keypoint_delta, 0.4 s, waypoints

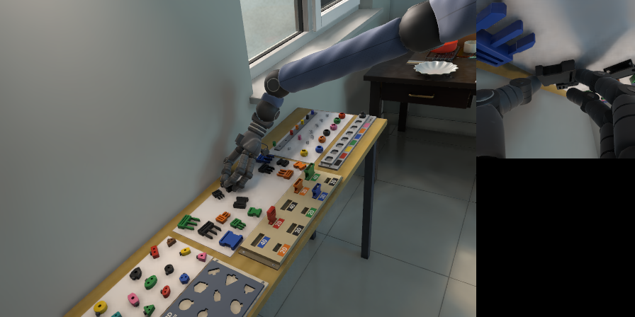R -136 666 944, -60 67 -44, 45 -17 -88, 39, tips 0 -31 176, 15 35 178, -15 27 178. Base. Camera 691, -8 53 85, 99 16 0

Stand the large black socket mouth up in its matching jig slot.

R503480494507501494491505519t500502500i500494499m500500500 B500500500
